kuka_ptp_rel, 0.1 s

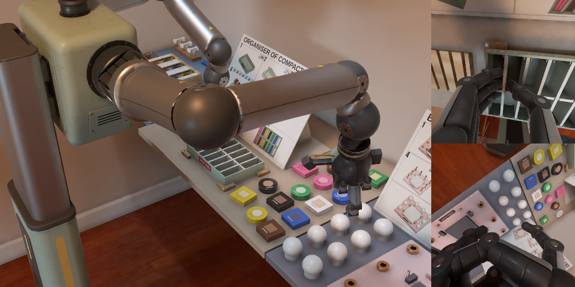R joints 30 109 -34 107 -69 25 40, 394 -541 263, 19 21 -96, 43 86 28, 60, tips 0 -37 140, 23 -39 43, 0 41 147, -23 -40 40. L joints 94 15 -121 102 -66 -3 -94, 458 96 42, 1 12 -99, 0 -99 -12, 6, tips 0 14 144, 23 -9 146, 0 -9 146, -23 -9 147. Torso joints 775. Base. Camera -323 -1212 1020, 43 72 -55, 85 -53 -3

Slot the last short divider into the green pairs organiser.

R: PTP_REL {A1 4.07, A2 -3.73, A3 -4.64, A4 0.09, A5 0.41, A6 -2.47, A7 2.33}
R: GRIP(59.6)
L: GRIP(6.7)
